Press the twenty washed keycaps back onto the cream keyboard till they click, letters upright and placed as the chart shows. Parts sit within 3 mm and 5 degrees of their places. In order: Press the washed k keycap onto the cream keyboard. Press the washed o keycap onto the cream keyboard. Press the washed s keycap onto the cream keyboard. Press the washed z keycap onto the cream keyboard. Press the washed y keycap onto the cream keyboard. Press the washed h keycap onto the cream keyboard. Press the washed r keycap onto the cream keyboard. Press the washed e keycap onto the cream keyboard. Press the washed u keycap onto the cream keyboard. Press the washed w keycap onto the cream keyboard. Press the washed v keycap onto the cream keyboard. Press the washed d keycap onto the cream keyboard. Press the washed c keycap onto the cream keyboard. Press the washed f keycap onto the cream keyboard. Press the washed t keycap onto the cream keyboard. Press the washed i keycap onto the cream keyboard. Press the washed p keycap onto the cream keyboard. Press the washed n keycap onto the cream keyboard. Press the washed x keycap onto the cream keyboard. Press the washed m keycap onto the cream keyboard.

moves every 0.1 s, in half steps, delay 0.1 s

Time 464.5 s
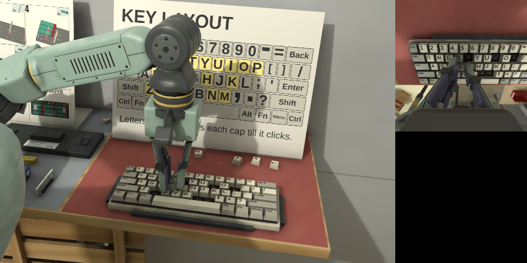C530 R491605393500600500599500484014e408575410

hold
hold
hold
hold
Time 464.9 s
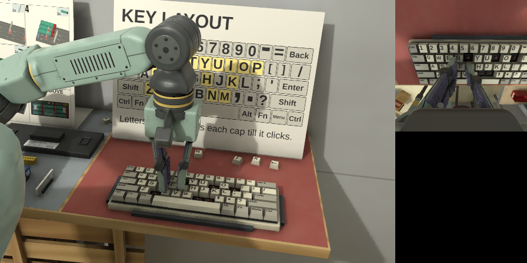C530 R491605393500600500599500484020e408575410

R500496500
R500492500
hold
hold
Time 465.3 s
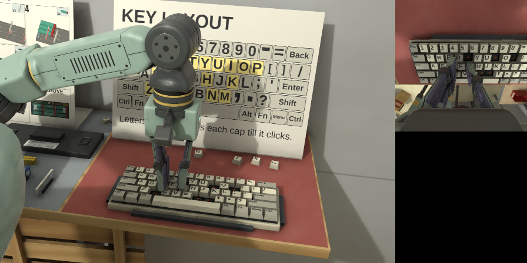C530 R491604393500600500599500484020e408575410

hold
R502500499500500500480
hold
R500500500
hold
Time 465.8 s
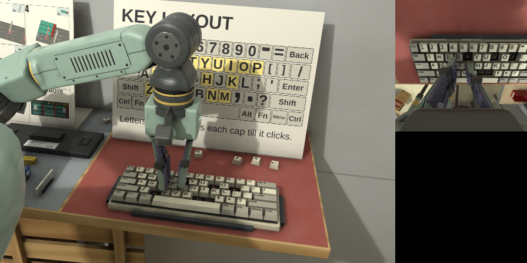C530 R491604393500600500599500484015e408575410

hold
hold
R500504500
R500510500
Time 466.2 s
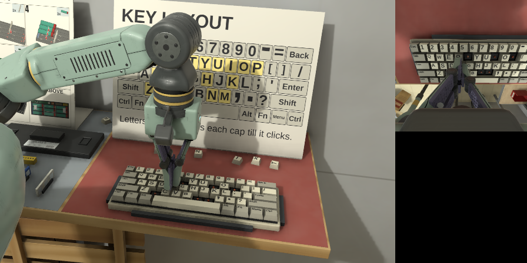C530 R491604393500600500599500484000e408575410

R500516500
R500516500
R500514500
hold
